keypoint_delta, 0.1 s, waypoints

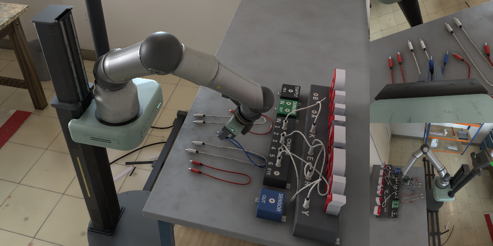R 95 883 971, -45 85 28, 52 -1 85, 11. Base. Camera 1764, -2 65 76, 100 4 0

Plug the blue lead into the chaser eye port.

R500492498517510495504510477 B500501500
